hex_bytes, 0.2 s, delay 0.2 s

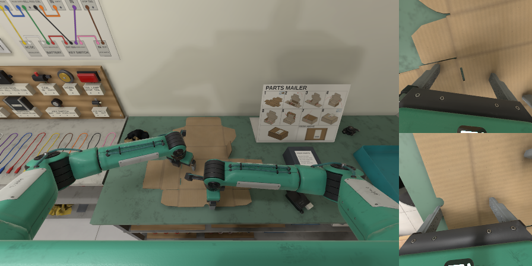R 50 723 267, 0 100 3, -1 -3 100, 100. L -81 723 411, 5 99 14, 93 0 -37, 107. Base. Head 0 50. Camera 739, 0 77 64, 100 0 0

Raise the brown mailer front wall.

7FF84673E8008008001C180080080080080080005E800800800800800
